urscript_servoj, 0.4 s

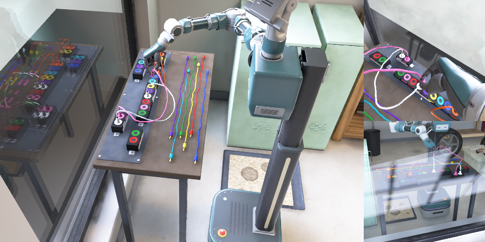R joints 68 69 -66 108 82 -54 30, 544 -206 199, -6 31 -95, 97 24 1, 1, tips 13 36 124, 16 58 126, 7 45 63, -10 43 56, -22 42 51. Torso joints 740. Base. Camera 196 1061 1120, 12 -72 -69, -99 -16 0
servoj([1.1792, 1.2110, -1.1574, 1.8922, 1.4384, -0.9348, 0.5216])
rq_move(252)
set_thumb([0.013, 0.036, 0.124])
set_index([0.016, 0.058, 0.126])
set_middle([0.007, 0.045, 0.063])
set_ring([-0.010, 0.043, 0.056])
set_little([-0.022, 0.042, 0.051])
set_torso([0.740])
set_base([0.000, 0.000, 0.0000])

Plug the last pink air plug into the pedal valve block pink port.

servoj([1.0316, 1.0297, -1.1551, 1.6635, 1.7390, -0.7146, 0.3413])
rq_move(255)
set_thumb([0.019, 0.063, 0.113])
set_index([0.021, 0.031, 0.113])
set_little([-0.021, 0.042, 0.051])
set_torso([0.739])
set_base([0.000, 0.000, -0.0004])
